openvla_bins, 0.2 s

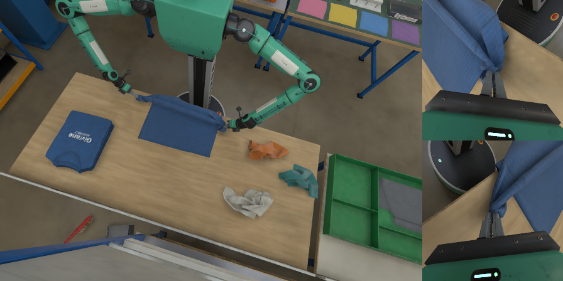R -507 -302 1466, 51 46 73, 64 37 -67, 4. L 96 -87 1424, -62 12 77, 78 6 62, 4. Base. Camera 2123, 8 -37 -93

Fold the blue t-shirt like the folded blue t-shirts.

125 137 130 125 124 128 11 125 137 129 124 129 130 0 128 128 128
